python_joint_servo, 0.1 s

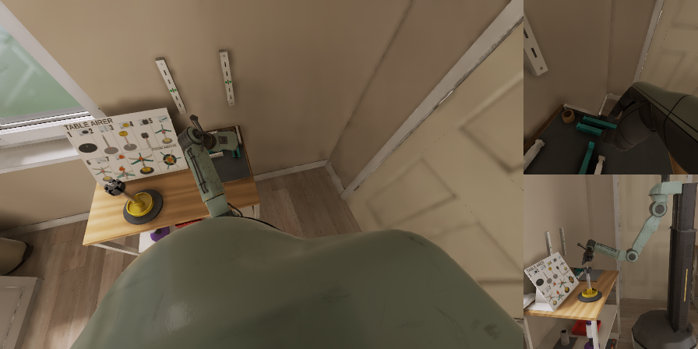R joints 3 24 90 -42 -95 105, 696 -182 102, 48 -13 -87, -31 -95 -3, 8, tips 19 37 149, 21 76 150, 8 52 90, -14 48 80. Torso joints 572. Base. Camera 90 -33 797, 45 -25 -86, -49 -87 0
arm.servo_j([0.057, 0.425, 1.564, -0.726, -1.651, 1.827])
arm.gripper.move(0.008)
arm.move_thumb(0.019, 0.037, 0.149)
arm.move_index(0.021, 0.076, 0.150)
arm.move_middle(0.008, 0.052, 0.090)
arm.move_ring(-0.014, 0.048, 0.080)
torso.move(0.572)
base.move(0.000, 0.000, 0.000)

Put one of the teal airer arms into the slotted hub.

arm.servo_j([0.119, 0.465, 1.443, -0.728, -1.585, 1.888])
arm.gripper.move(0.009)
arm.move_thumb(0.019, 0.036, 0.148)
arm.move_middle(0.008, 0.053, 0.089)
arm.move_ring(-0.014, 0.048, 0.079)
